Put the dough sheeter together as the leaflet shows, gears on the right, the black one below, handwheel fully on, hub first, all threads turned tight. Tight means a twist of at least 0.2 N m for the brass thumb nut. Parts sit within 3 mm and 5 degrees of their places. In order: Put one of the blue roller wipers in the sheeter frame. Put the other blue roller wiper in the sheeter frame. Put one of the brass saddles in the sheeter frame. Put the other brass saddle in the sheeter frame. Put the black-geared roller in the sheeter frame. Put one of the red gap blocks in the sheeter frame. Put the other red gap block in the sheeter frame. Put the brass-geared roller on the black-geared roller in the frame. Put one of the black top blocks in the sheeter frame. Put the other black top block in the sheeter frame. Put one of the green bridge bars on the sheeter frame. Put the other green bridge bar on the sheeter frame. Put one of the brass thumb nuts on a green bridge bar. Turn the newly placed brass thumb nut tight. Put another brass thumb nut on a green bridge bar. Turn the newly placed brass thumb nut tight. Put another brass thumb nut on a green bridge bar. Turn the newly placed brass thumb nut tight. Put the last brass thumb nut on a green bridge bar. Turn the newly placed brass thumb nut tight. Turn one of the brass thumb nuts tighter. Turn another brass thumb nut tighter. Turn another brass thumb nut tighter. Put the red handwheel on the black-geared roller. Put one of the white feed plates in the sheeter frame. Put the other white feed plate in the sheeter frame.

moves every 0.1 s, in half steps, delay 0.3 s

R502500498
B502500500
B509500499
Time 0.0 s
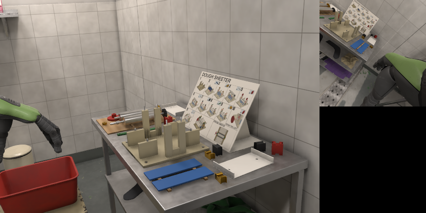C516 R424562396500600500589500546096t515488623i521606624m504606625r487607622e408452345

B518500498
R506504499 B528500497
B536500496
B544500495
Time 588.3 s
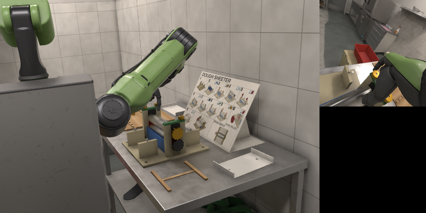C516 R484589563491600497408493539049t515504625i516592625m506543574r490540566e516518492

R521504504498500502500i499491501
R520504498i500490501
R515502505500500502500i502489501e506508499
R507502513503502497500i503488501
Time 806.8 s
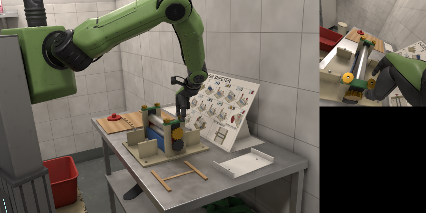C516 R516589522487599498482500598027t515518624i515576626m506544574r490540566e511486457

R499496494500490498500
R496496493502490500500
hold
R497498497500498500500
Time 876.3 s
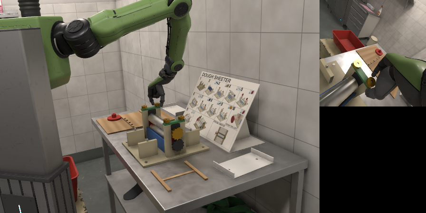C516 R492589574500600500426500567021t515522624i515572625m506543574r490540566e515483515

hold
R499500494503492497500t500503500i500498500
R499500494505484495500t501508499i501494499m500500498r500500498
R498498492505480495500t500503500i500498500m500500499r500499500
R499498494507480494500t500498500i500501500m500500501r500500501
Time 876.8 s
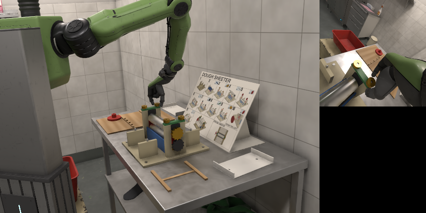C516 R492589574500600500426500567021t515522624i515572625m506543574r490540566e515483515

R499500494507480494500r500500501
R498498492505480497500m500500501
R499498494505480497500
R499498494507482494500
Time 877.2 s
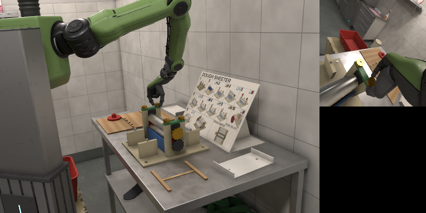C516 R492589573503600505418500557016t515525624i515570625m506543573r490540566e515483516

hold
R499500496502496500500
R499500496
hold
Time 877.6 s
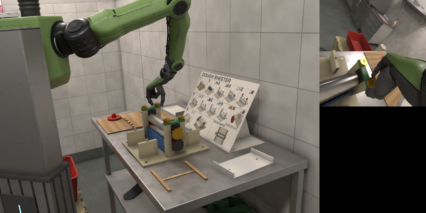C516 R492589573506599510410501543020t515523624i515571625m506543574r490540566e515482517

Rt500504500i500497500
Rt500512500i500490500
Ri500490500
Rt500499500i500494500
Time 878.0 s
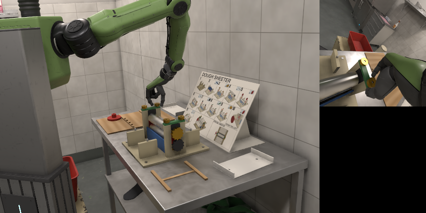C516 R491589573505599511409500542020t515523624i515571625m506543574r490540566e515483517

Rt501509497i501494498m500500499r500500499
Rt502523492i503481492m500500497r500500497
Rt504535485i506470485
Rm500500497r500500497
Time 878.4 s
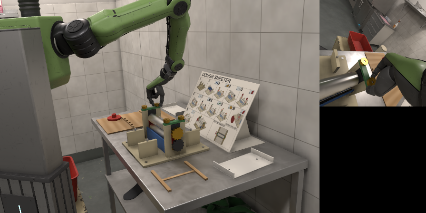C516 R492589573505599511409500542012t515527625i515565626m506543574r490540566e515483517

Rt504536485i506470486m500500497r500500497
Rt503535485m500500497
Rm500500497r500500497
hold
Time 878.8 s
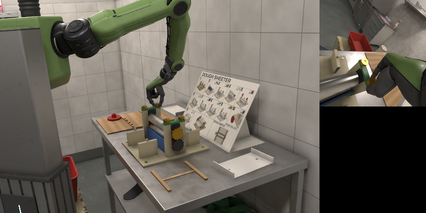C516 R491589573505599511409500542009t516529624i515562624m506543571r490540563e515483517

Rm500500497r500501497
R500498498500502500500
R500496500496510501500m500500497r500501498
R500496502494518501500
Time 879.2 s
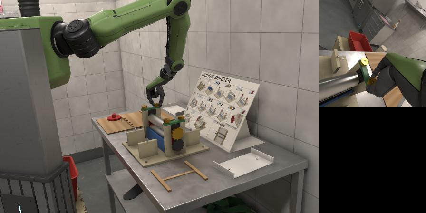C516 R491589573505599511409500542009t516530624i515562624m506544568r490540559e515483517

R501496504493522504500
R501496504493524506500m500501498r500501499
R503496503493524506500
R503496503493524506500
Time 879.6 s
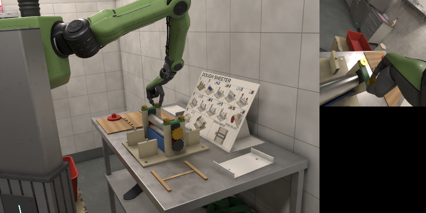C516 R491589573505600508412501548009t515529624i516562624m507544564r490541557e515482517

R503496503493524506500
R500496500493524506500
R500496500493524506500
R500496502493522508500
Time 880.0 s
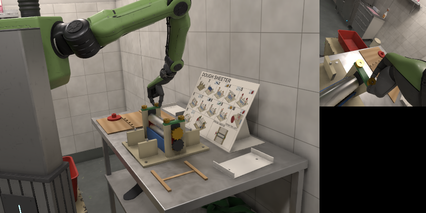C516 R491589573501600501422500562009t514529624i515562624m507545563r490542556e515483516

R502496502495522507500t508535484r500501500
R502496502495524507500
R502496502494524509500
R502496502494522509500
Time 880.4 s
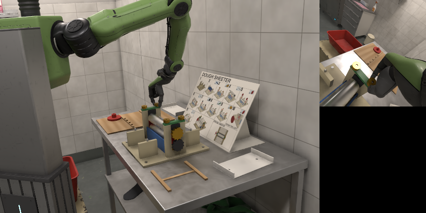C516 R491589573495600495435500576009t511529624i516561624m507544562r490542556e516484515

R502496502497514505500t512535484m500501500
hold
hold
hold
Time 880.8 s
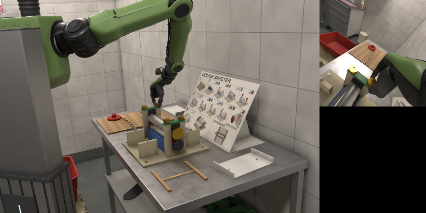C516 R491589573488599492448500585008t509530623i516561624m507545562r490543556e516485513

Rt514535484i505472486
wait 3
Rt509521494i502484494
Rt501502500i500498500
Rt500499500i500501500
Rt500498500i499503500
Rt501498499i500504500
Rt502494499i500507500m500499502r500499502
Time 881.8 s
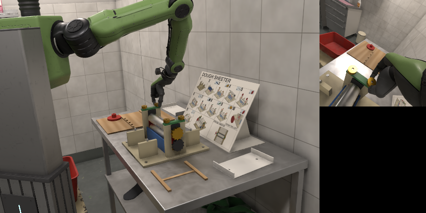C516 R492589574488599492448500586010t510529624i517562625m507545562r490543556e516485513

Rt504494500i499505501m500498506r500499505
Rt504497501i499504501m500498507r500499505
Rm500499507r500499505
Ri499501500m500500506r500499505
